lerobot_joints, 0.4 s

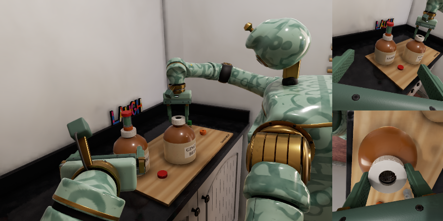R joints 108 27 -84 97 -122 124 -82, 467 -98 1108, 0 0 -100, 94 34 0, 58. L joints 1 53 56 118 -87 98 -63, 364 390 1224, 60 -77 -19, -79 -60 -6, 110. Torso joints 325. Base. Camera 49 667 1450, 50 -80 -33, -86 -51 -6
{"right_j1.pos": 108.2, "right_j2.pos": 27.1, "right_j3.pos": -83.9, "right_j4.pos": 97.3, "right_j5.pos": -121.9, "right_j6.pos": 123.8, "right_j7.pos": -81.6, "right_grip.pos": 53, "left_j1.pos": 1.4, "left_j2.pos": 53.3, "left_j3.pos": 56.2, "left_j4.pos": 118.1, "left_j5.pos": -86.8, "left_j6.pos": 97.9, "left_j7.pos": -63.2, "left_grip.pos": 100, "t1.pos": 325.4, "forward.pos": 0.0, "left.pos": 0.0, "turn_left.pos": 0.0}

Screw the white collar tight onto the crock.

{"right_j1.pos": 104.7, "right_j2.pos": 26.7, "right_j3.pos": -80.1, "right_j4.pos": 97.2, "right_j5.pos": -127.2, "right_j6.pos": 128.0, "right_j7.pos": -62.3, "right_grip.pos": 44, "left_j1.pos": 1.4, "left_j2.pos": 53.3, "left_j3.pos": 56.1, "left_j4.pos": 118.0, "left_j5.pos": -86.8, "left_j6.pos": 97.9, "left_j7.pos": -63.3, "left_grip.pos": 100, "t1.pos": 325.8, "forward.pos": 0.1, "left.pos": 0.0, "turn_left.pos": 0.0}
